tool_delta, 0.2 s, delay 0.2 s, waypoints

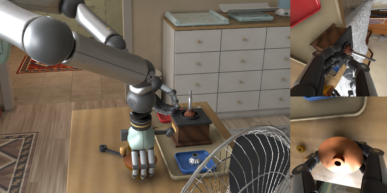R -21 627 1005, -3 98 18, 18 18 -97, 84, tips 0 -56 144, 23 39 146, 0 46 146, -23 38 146. L 94 558 1261, 72 62 -32, 56 -79 -26, 0, tips 0 15 146, 23 -2 146, 0 1 143, -23 -3 146. Base. Camera 663, 0 38 93, 100 1 0

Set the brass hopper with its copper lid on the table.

R501501501499501501515t500493500i500518500m500511501r500519500 L500494509500499501502t500497498i500499500m500491503r500500499 B500500500
